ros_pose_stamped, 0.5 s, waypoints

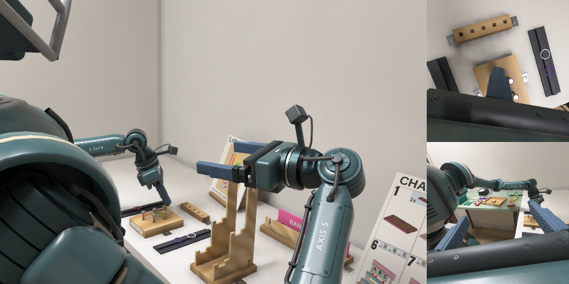R 391 -98 340, -32 95 -7, 94 32 9, 110. L 518 319 72, 37 -21 -91, -49 -87 1, 0. Base. Camera -9 -586 530, 59 77 -25, 80 -60 3
right_pose: {position: {x: 0.3912, y: -0.0979, z: 0.3399}, orientation: {x: -0.399, y: -0.613, z: -0.424, w: 0.534}}
right_gripper: {position: 0.1100}
left_pose: {position: {x: 0.5179, y: 0.3193, z: 0.0718}, orientation: {x: 0.944, y: -0.247, z: 0.209, w: 0.058}}
left_gripper: {position: 0.0000}
base: {forward: 0.0000, left: 0.0000, turn_left: 0.000}

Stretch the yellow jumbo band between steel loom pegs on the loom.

left_pose: {position: {x: 0.5340, y: 0.3383, z: 0.0781}, orientation: {x: 0.944, y: -0.247, z: 0.209, w: 0.057}}
